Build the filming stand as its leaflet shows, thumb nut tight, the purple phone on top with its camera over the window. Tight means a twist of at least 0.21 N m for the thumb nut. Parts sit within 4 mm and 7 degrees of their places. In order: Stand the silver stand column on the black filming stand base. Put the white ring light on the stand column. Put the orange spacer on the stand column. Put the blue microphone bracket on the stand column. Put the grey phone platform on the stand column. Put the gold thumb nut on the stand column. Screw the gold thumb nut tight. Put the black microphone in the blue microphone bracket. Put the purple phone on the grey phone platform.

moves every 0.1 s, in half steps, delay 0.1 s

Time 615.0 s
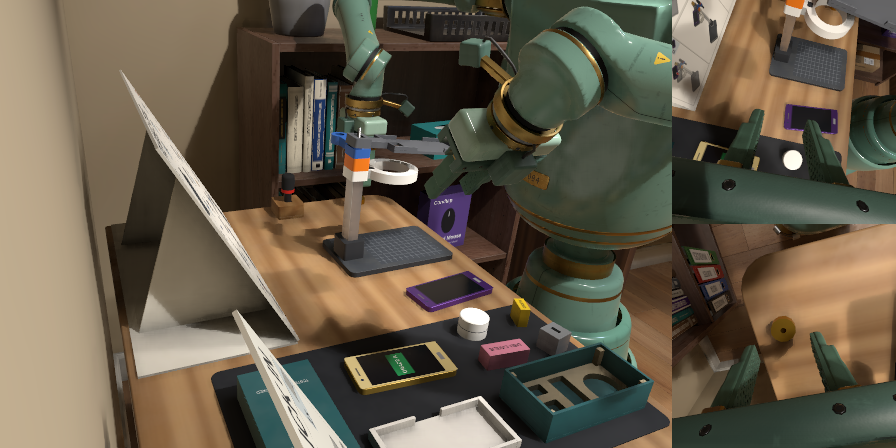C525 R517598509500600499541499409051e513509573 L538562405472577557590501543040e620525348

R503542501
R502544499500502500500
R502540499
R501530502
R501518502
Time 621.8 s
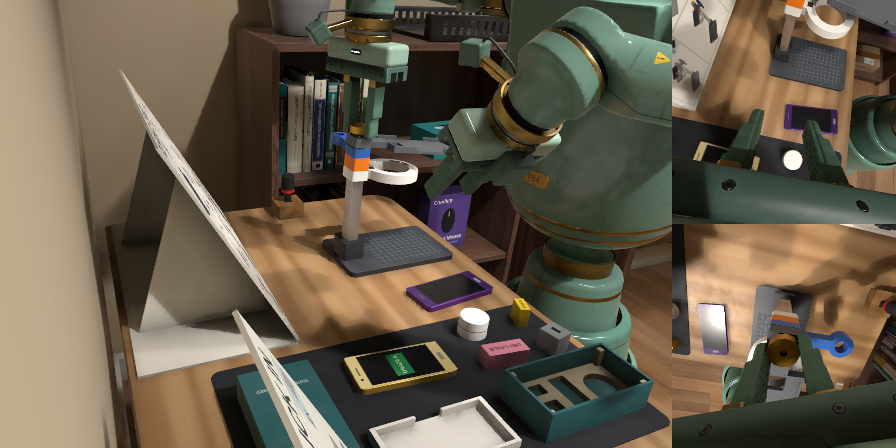C525 R513558452499600500441500581029e502503524 L538562405472577557590501543040e620525348

R502500499497612499500
R502500499498614501500
R502500499498614501500
R502500499499612498500
R502500499499612498500
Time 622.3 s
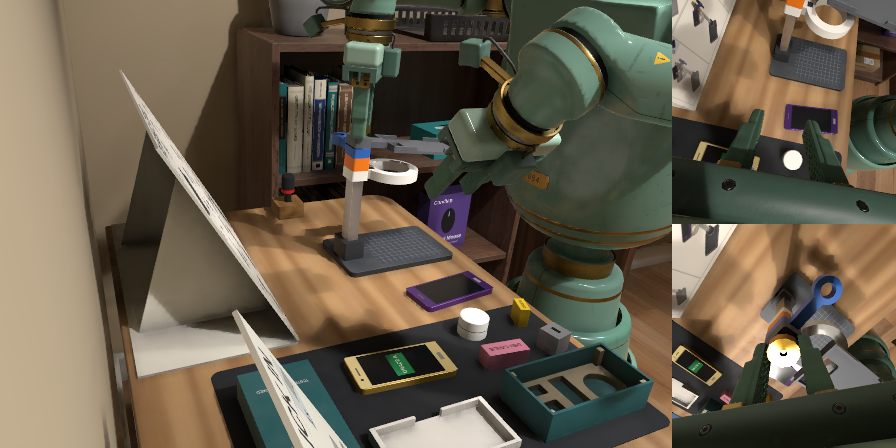C525 R513558452499600499540501592029e502510523 L538562405472577557590501543040e620525348

R502500499499612498500e503536492
R500500500500614500500
R500500500500606500500
R500500500498566501500
hold
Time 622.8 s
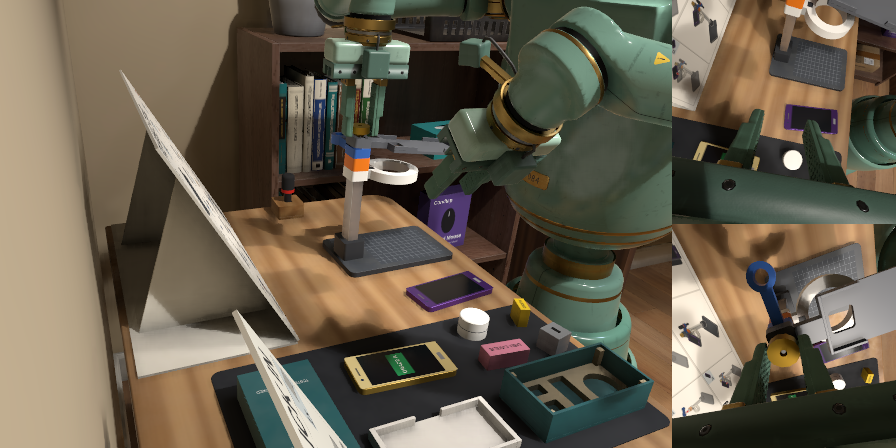C525 R513558452499600500597501525029e503518522 L538562405472577557590501543040e620525348

hold
R500500500500500500500
hold
R502500499500500500515
R503500501500500500511
hold
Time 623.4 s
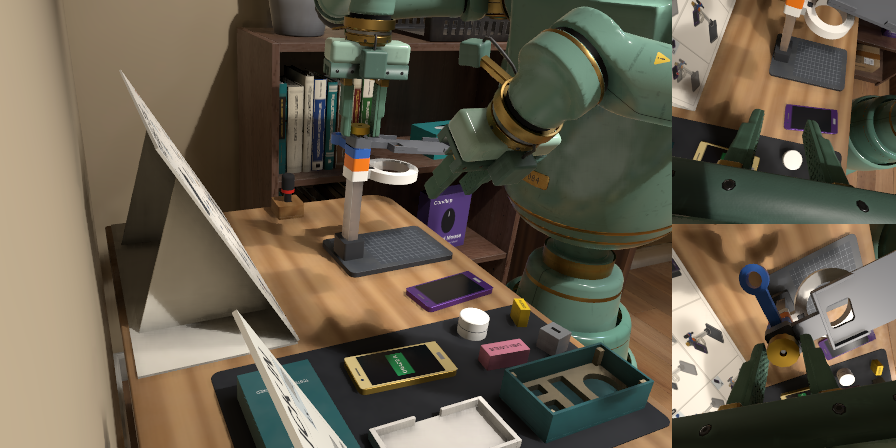C525 R513558452499600500597501523040e503518522 L538562405472577557590501543040e620525348

hold
R500498500500492500500
R500498500500452500500
R501498502500408500500
R501498502501386502500
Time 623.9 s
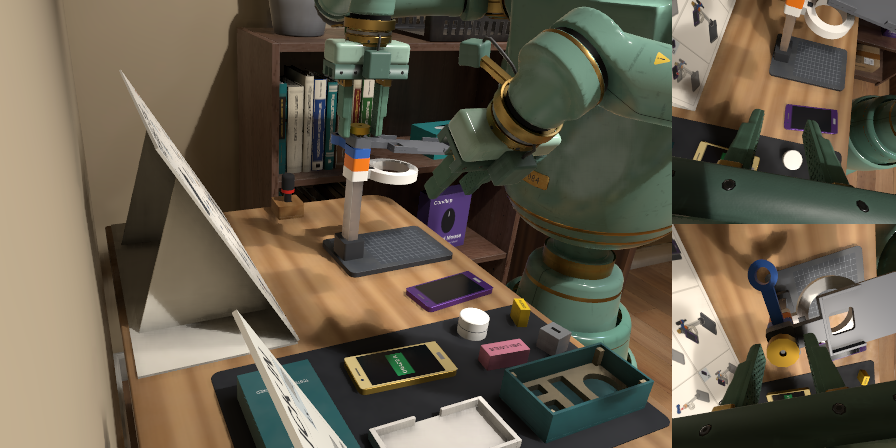C525 R513558452499600499584501555040e503515523 L538562405472577557590501543040e620525348

R502498504503382501500
R503498501503382501500
R501498502502382499500
R501498502502382499500
R501498502500384500500
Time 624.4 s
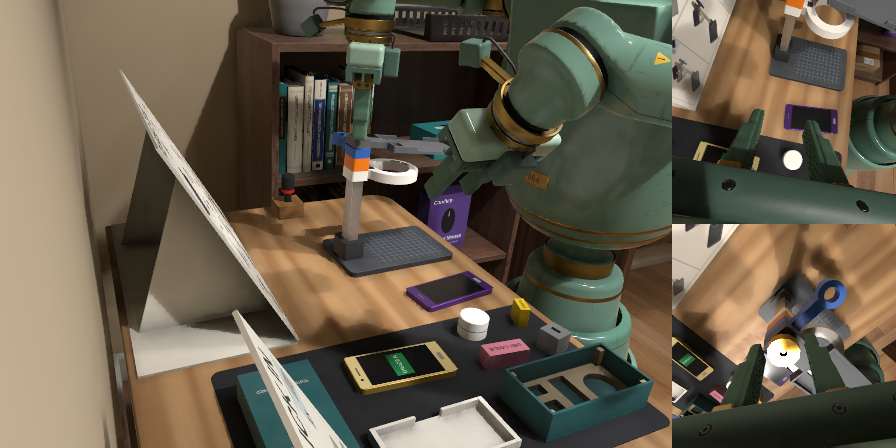C525 R513558452499600500490500599040e502506524 L538562405472577557590501543040e620525348

R501498502501382502500
R499498503501382502500e501482502
R499500503503382501500
R499500503502384499500
R500498500500382500500
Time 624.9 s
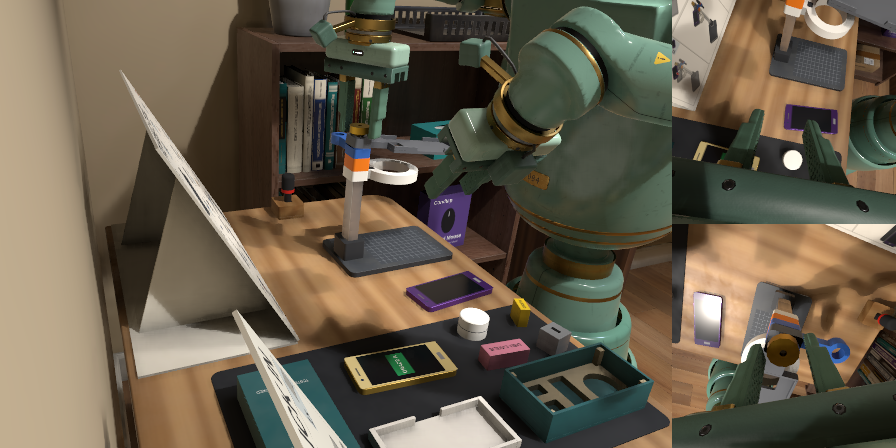C525 R513559453499600500407499537040e503500524 L538562405472577557590501543040e620525348

R500498500501382502500
R498498501503382501500
R498498501503382501500
R500498500502382499500
R502500499502384499500
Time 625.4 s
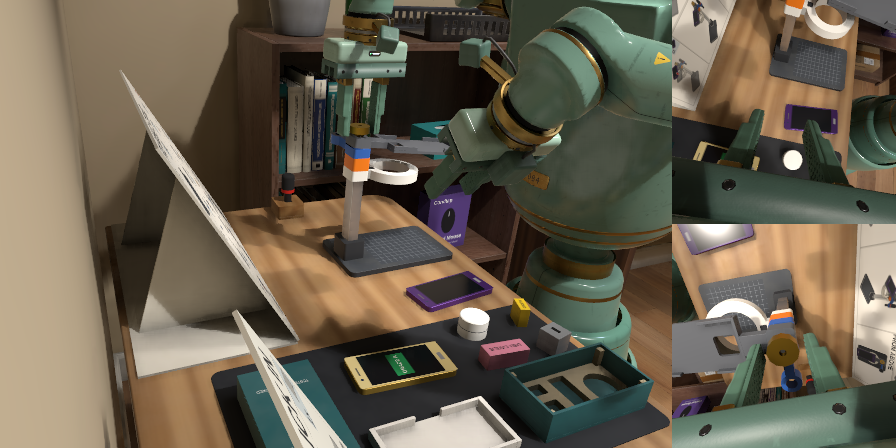C525 R513558453499600500424499435040e503494524 L538562405472577557590501543040e620525348

R499498498501382502500
R500498500501382502500
R500498500503382501500
R501500497503380501500
R502500499503382501500
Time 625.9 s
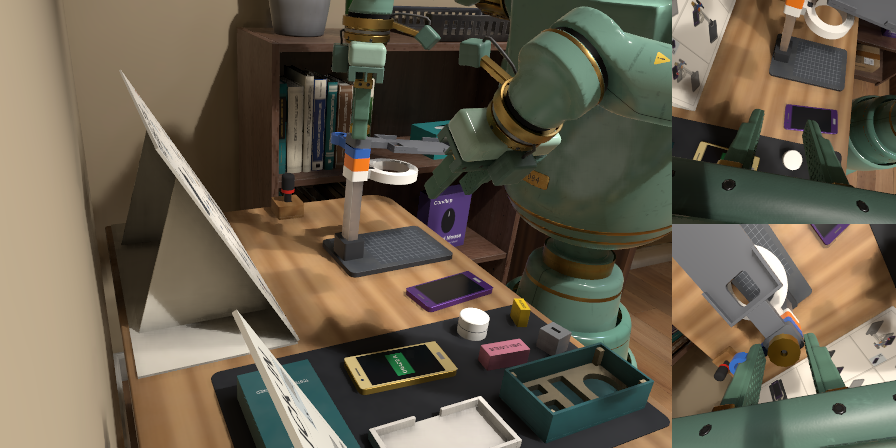C525 R512558452499600500523500403040e505489523 L538562405472577557590501543040e620525348

R502500499502390499477
R500498500502430499500
R500498500500474500500
hold
R501498502500508500500
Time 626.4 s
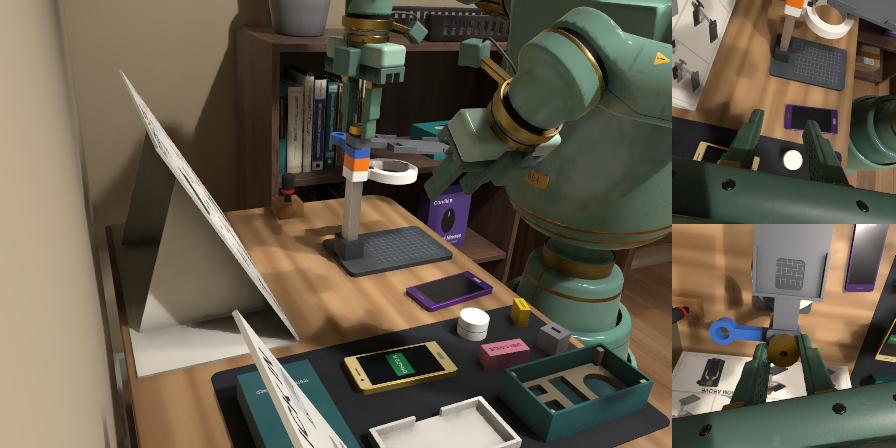C525 R512559452499600500569500428028e505487522 L538562405472577557590501543040e620525348

R501498502500548500500
R501498502498592501500e495516504
R501498502498614501500
R501498502497618499500
R501498502497618499500
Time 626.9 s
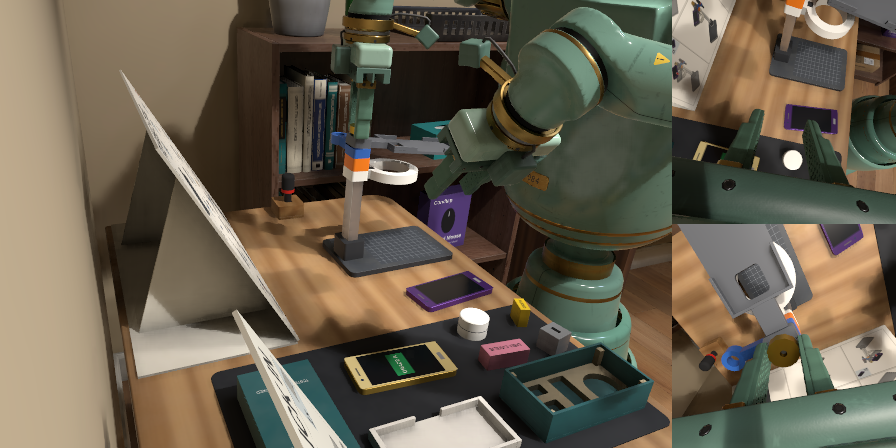C525 R512559452499600499498499400028e504491523 L538562405472577557590501543040e620525348

R502498504499618498500
R502498504499618498500
R503498503499618498500
R503498501500618500500
R503498501500618500500
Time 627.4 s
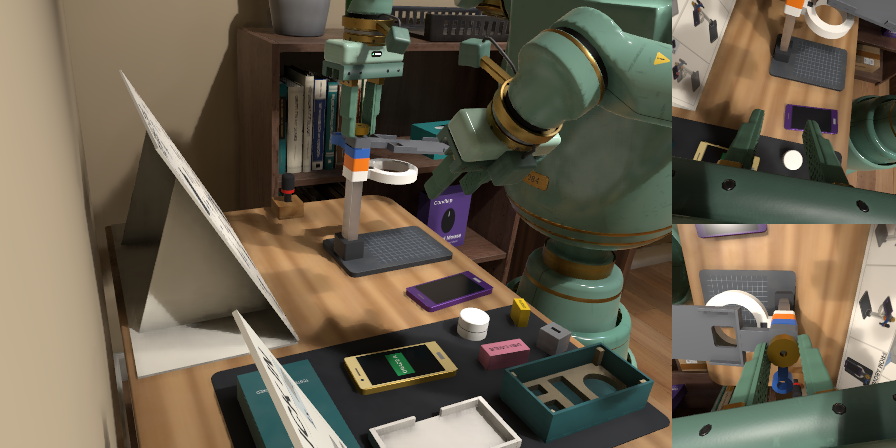C525 R513559452499600500410499456028e503495524 L538562405472577557590501543040e620525348

R503498501497618499500
R503498501497618499500
R503498501497618499500e497530499
R504498500497618499500
R504498500499618498500
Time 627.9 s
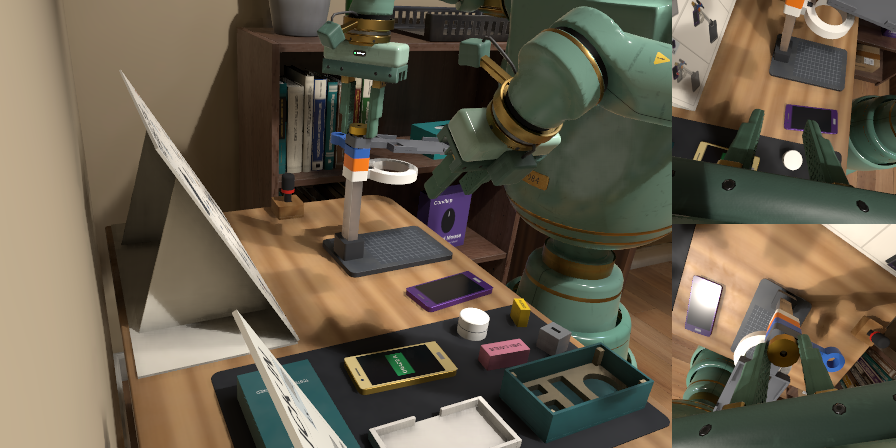C525 R513559452499600499419500559028e502502524 L538562405472577557590501543040e620525348

R502498499499618498500
R502498499499618498500
R502498499498618501500
R502498499498618501500
R502498499497618499500
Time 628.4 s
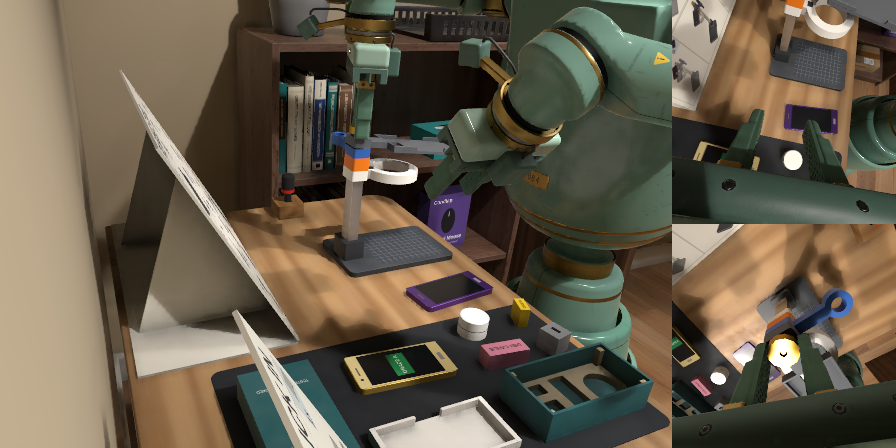C525 R513559452499600499515501599028e502508524 L538562405472577557590501543040e620525348

R502498499499618498500
R500498500499618498500
R500498500499618498500
R500500500499610498500e504534494
R502500499500568500500
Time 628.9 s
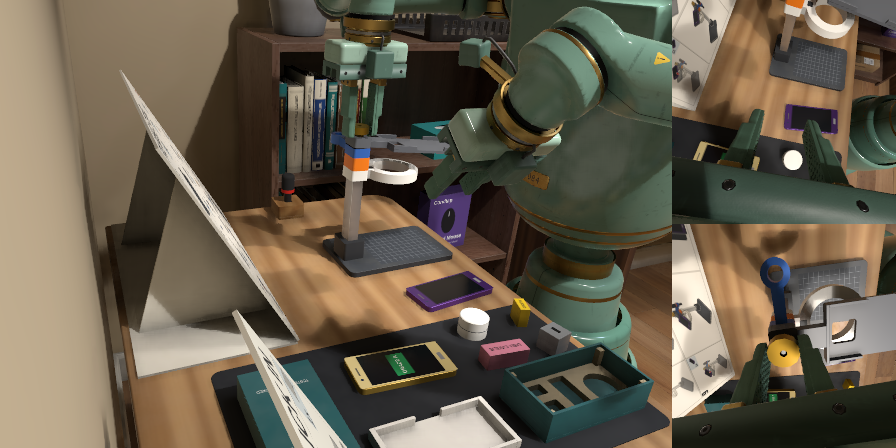C525 R513559452499600499594501534028e503516523 L538562405472577557590501543040e620525348

R503498501500524500500
hold
hold
hold
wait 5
R503498501500500500515
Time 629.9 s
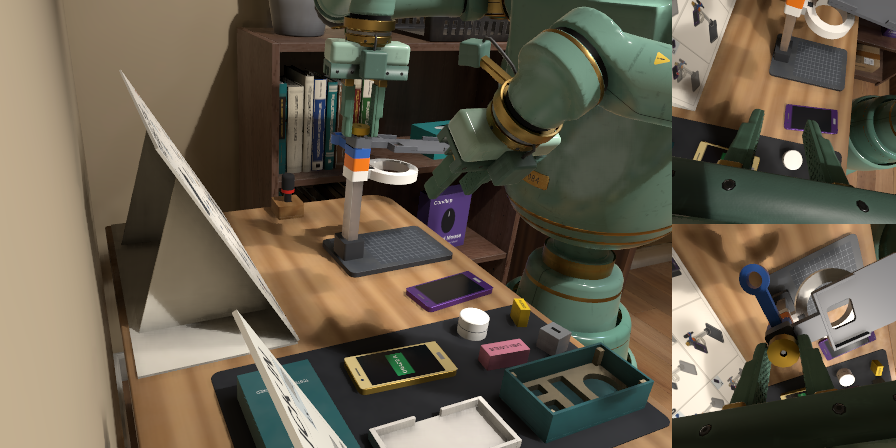C525 R513559452499600499597502524028e503517522 L538562405472577557590501543040e620525348

R503498501500500500512
R501498502500498500500
R500498500502462499500
R502498499502414499500
R503498501502388499500
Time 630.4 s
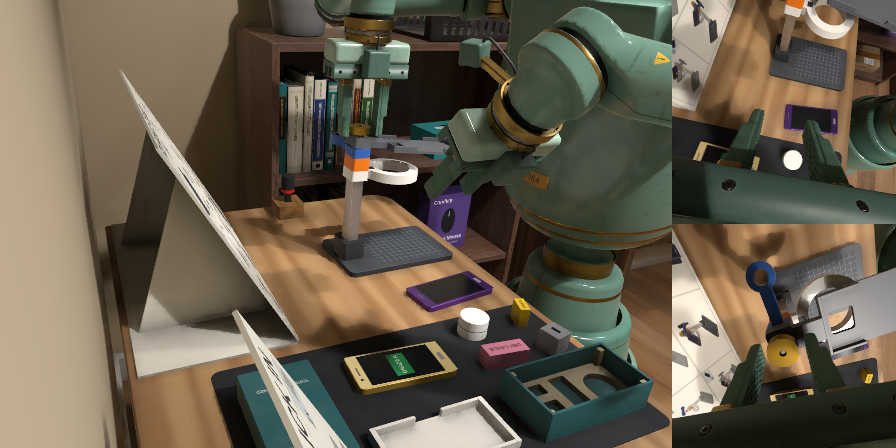C525 R513558452499600500586501552040e503515522 L538562405472577557590501543040e620525348

R502498504501384502500
R502498504501384502500
R503500501503382501500
R501500502502382499500
R501498502502382499500
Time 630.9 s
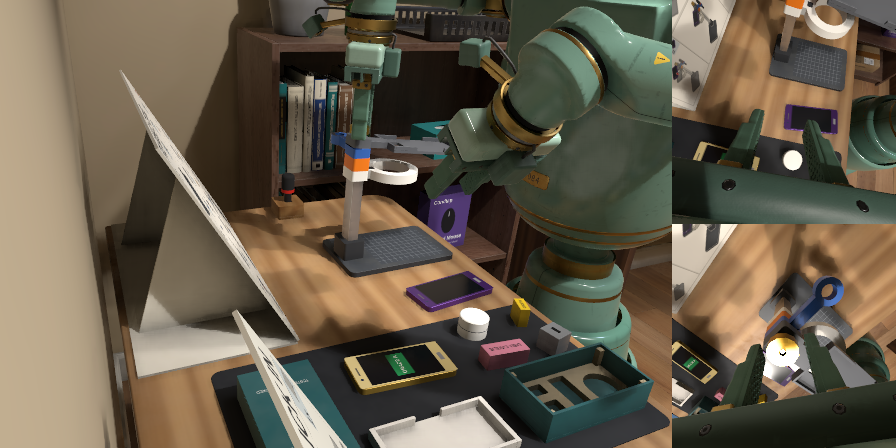C525 R513559452499600500494500600040e502506524 L538562405472577557590501543040e620525348

R499498503501382502500
R501498502501382502500e501482502
R501498502500384500500
R498498501502384499500
R498498501503382501500
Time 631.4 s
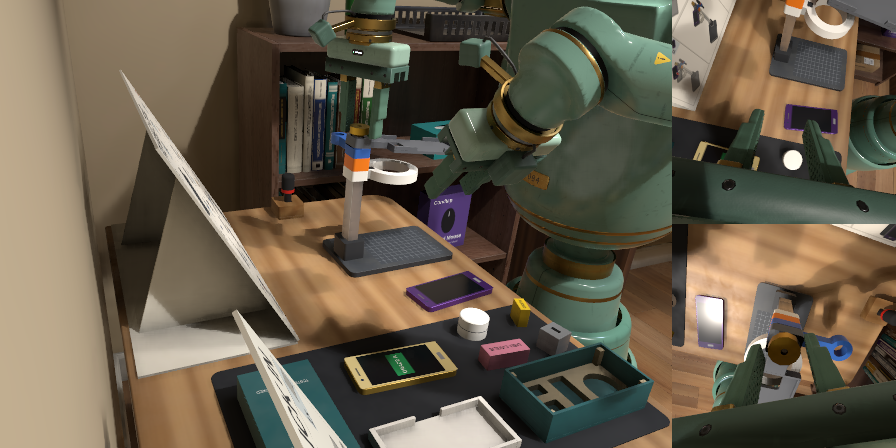C525 R513558453499600500409500541040e503500524 L538562405472577557590501543040e620525348

R500498500501382502500
R500500500500382500500
R498500501502382499500
R498498501503382501500
R500498500501384502500
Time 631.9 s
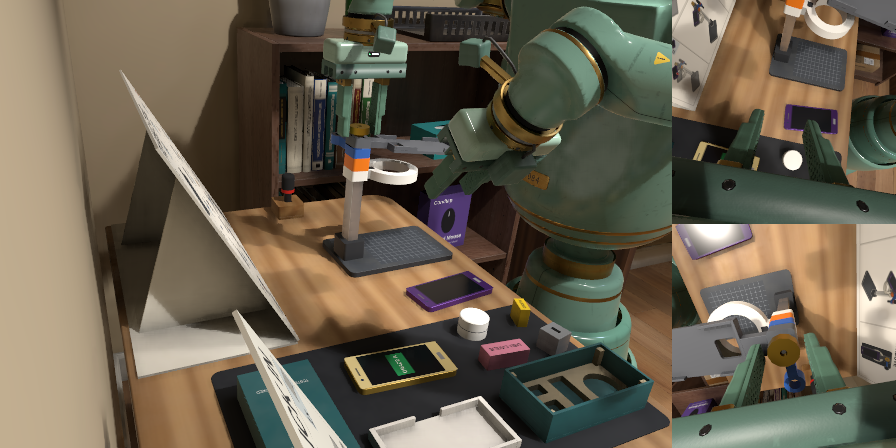C525 R513559453499600500422500438040e503494524 L538562405472577557590501543040e620525348

R502498499501384502500
R502498499503382501500
R500498500503382501500
R499500498502382499500
R502500499502382499500
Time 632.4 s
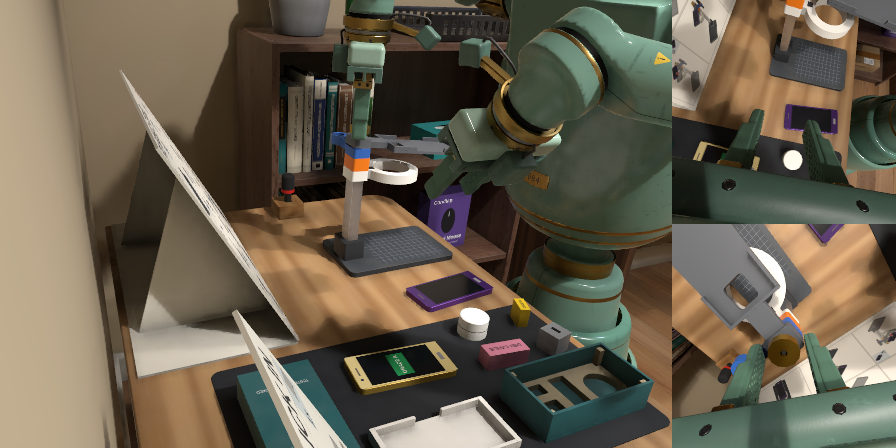C525 R513558452499600500518500402040e505489523 L538562405472577557590501543040e620525348

R502498499503384501477
R500498500501420502500
R502498499500468500500
hold
R501498502500504500500
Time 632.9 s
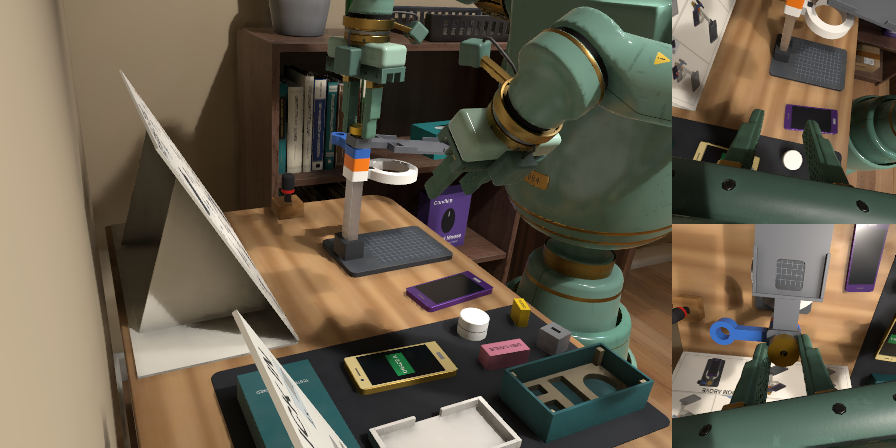C525 R513558452499600500569500427028e505487522 L538562405472577557590501543040e620525348

R501498502500538500500
R501498502497586499500
R501500502497612499500e494520507
R501500502499616498500
R501500502499618498500
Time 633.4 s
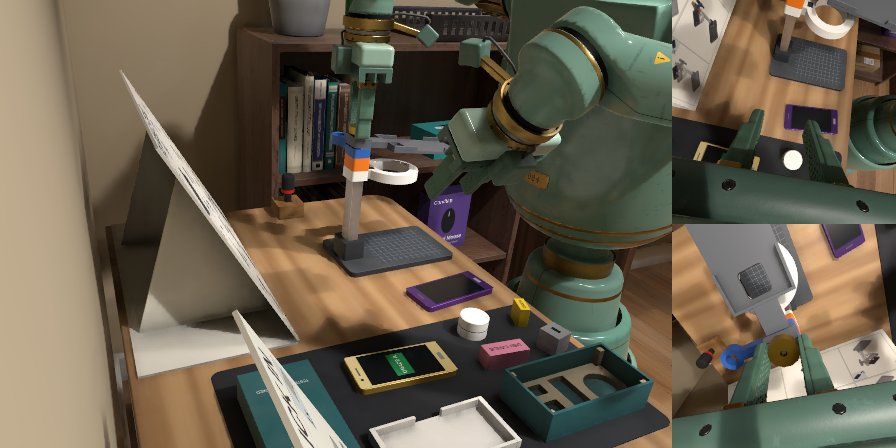C525 R513558452499600500502500400028e504490523 L538562405472577557590501543040e620525348

R502500504499618498500
R502500504497616499500
R503500503499618498500
R503500503499620498500
R503500501499618498500
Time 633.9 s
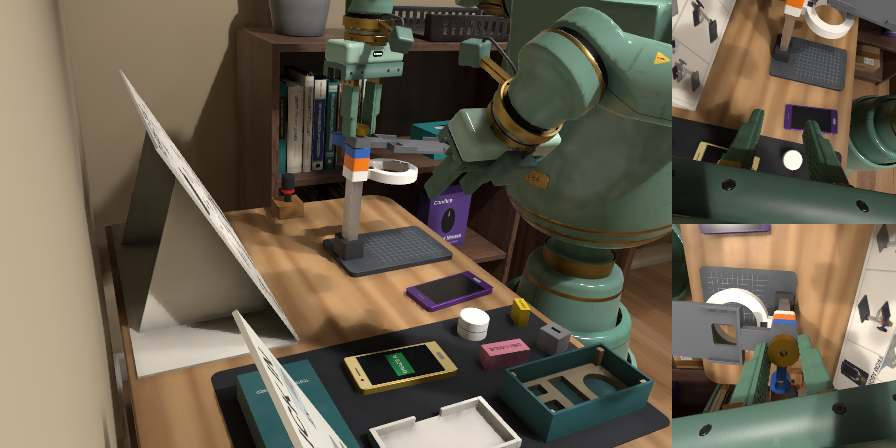C525 R513558452499600499412499452028e503495524 L538562405472577557590501543040e620525348

R503500501499618498500
R503500501499618498500
R503500501499618498500
R504500500499618498500e496530502
R504500500497620499500
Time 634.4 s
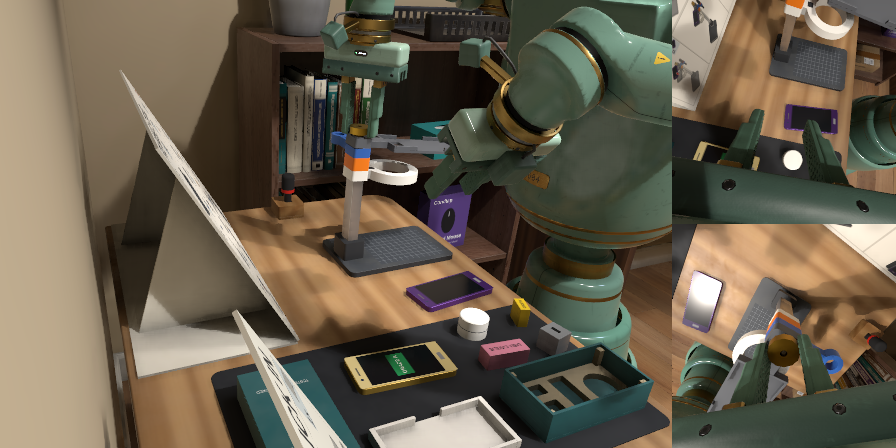C525 R513559452499600500417499555028e503500524 L538562405472577557590501543040e620525348

R503500501497618499500
R502500499497618499500
R502500499499618498500
R502500499499618498500
R502500499499618498500
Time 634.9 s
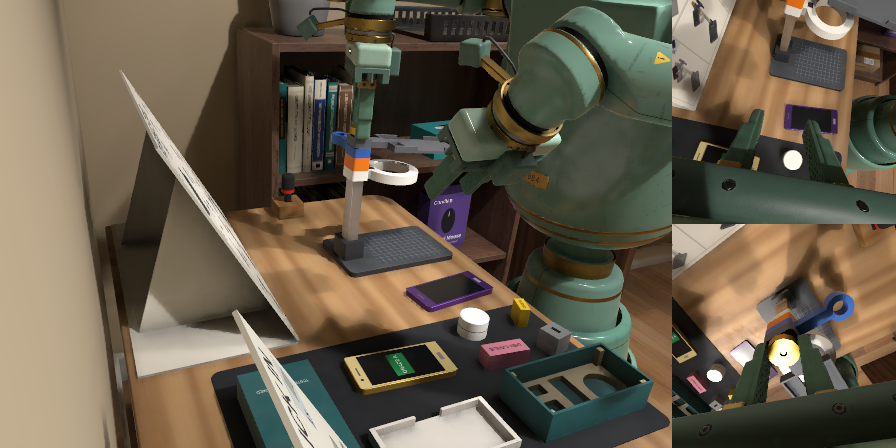C525 R513559452499600499511501599028e502508524 L538562405472577557590501543040e620525348

R502500499499618498500
R502500499499618498500
R502500499499618498500
R502500499499616498500e504536494
R503500501499580498500
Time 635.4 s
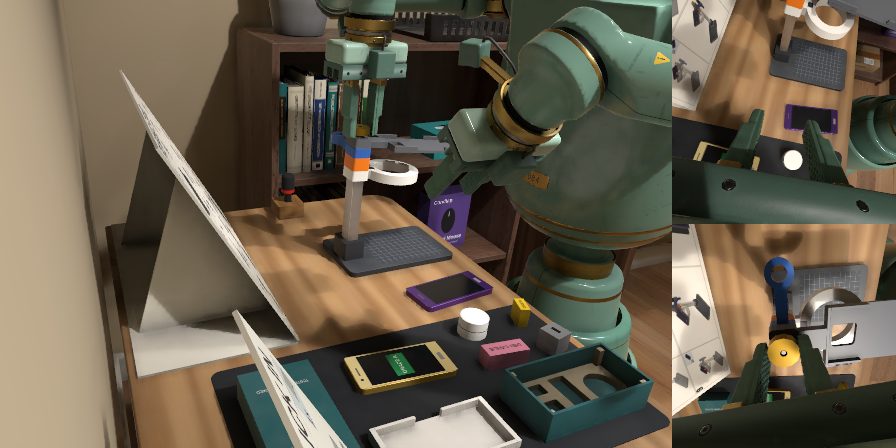C525 R513559452499600500593501537028e503515522 L538562405472577557590501543040e620525348

R501500502499532498500
hold
hold
R503500501500500500514
R503500501500500500512
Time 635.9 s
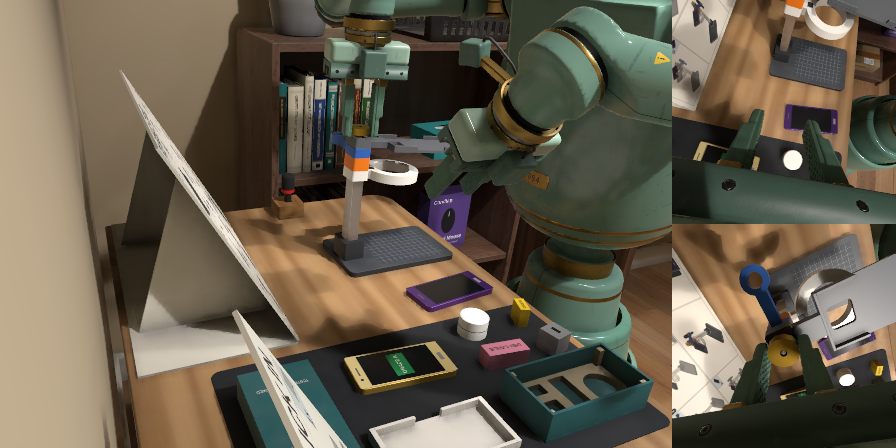C525 R513559452499600499597502524036e503517522 L538562405472577557590501543040e620525348

hold
R500498500
R500498500500496500500
R502498499502460499500
R503498501502416499500
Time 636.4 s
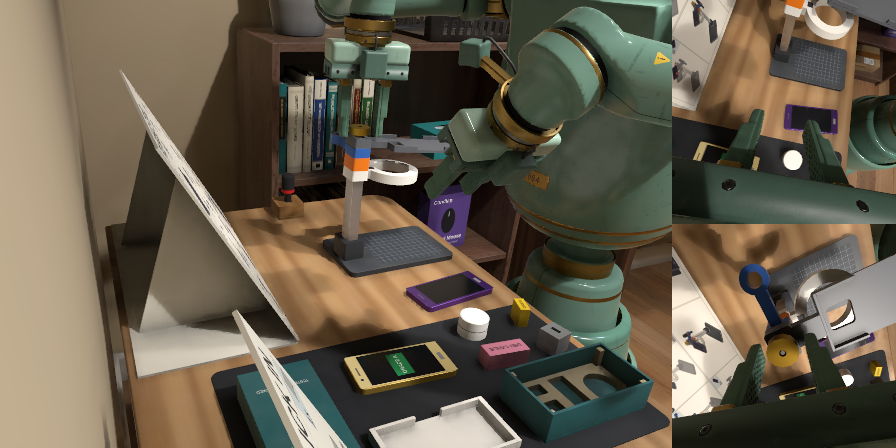C525 R513559452499600500594501534040e503516522 L538562405472577557590501543040e620525348

R503500501500390500500
R501500502501382502500
R501498502503382501500
R501498502503382501500
R501498502500382500500
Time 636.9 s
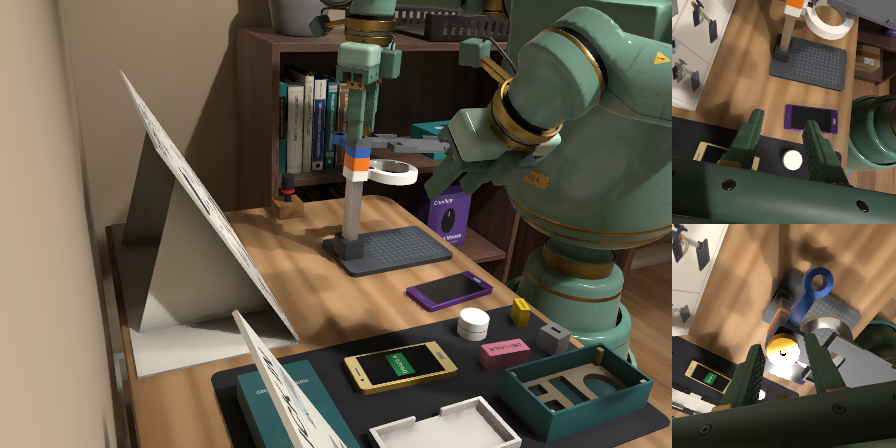C525 R513559452499600500516500599040e502507523 L538562405472577557590501543040e620525348

R502498504500382500500
R501498502501384502500
R501498502501382502500e501480502
R501498502503382501500
R498500501503382501500
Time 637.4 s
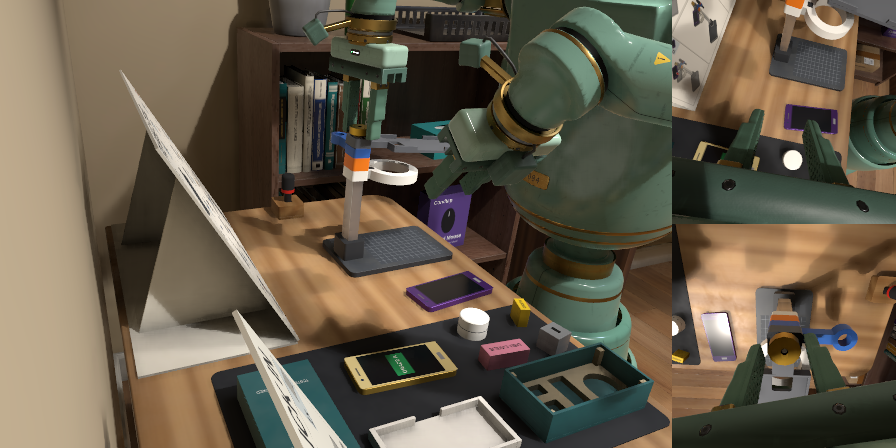C525 R513559452499600500420499560040e503501524 L538562405472577557590501543040e620525348

R498500501502382499500
R498498501502382499500
R498498501500384500500
R500500500501382502500
R500498500501382502500
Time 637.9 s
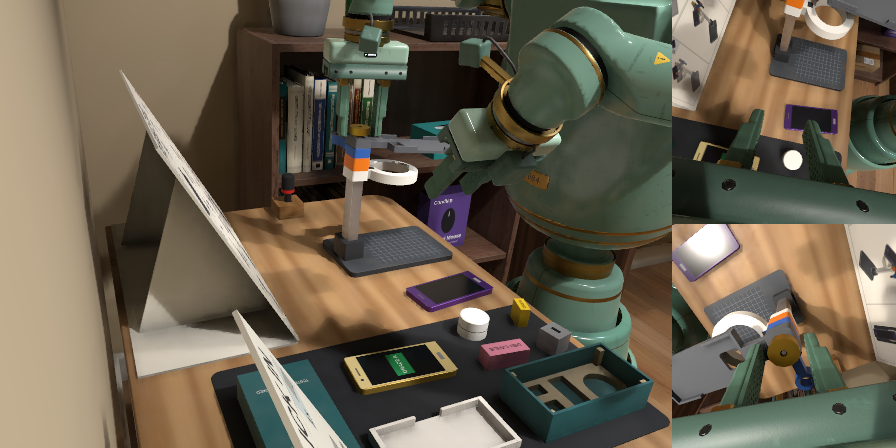C525 R513559453499600500410499457040e503495524 L538562405472577557590501543040e620525348

R500498500503382501500
R500498500502384499500
R500498500502382499500
R500500500501382502500
R502500499501382502500
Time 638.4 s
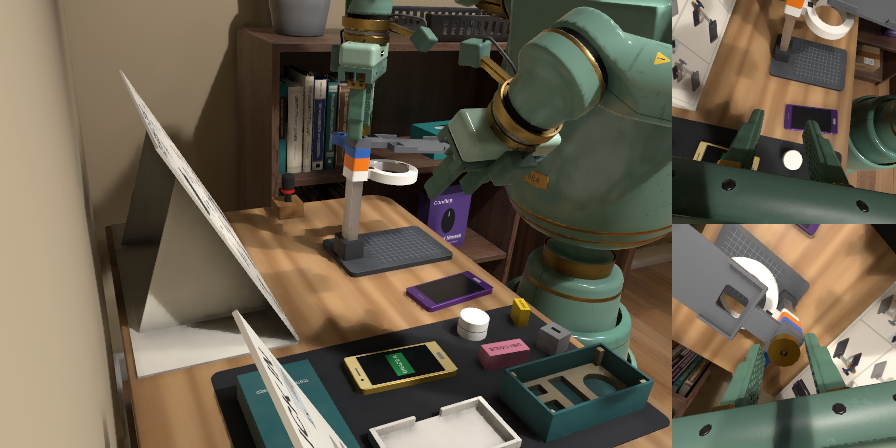C525 R513559452499600500497500400040e504490523 L538562405472577557590501543040e620525348

R501498497503382501500
R502498499503386501477
R502498499500420500500
R503500501500468500500
hold
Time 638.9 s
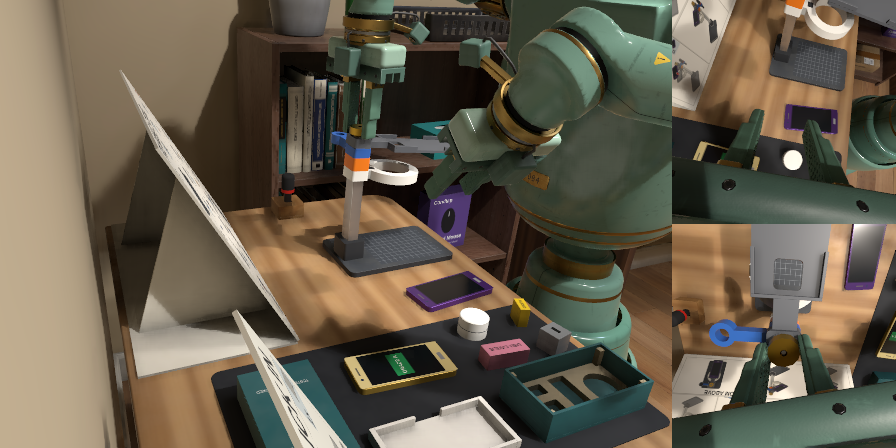C525 R513559452499600499569500427029e505487522 L538562405472577557590501543040e620525348

R500500500500504500500
R501500502500540500500
R501500502500586500500e495516504
R501500502499610498500
R501500502499618498500
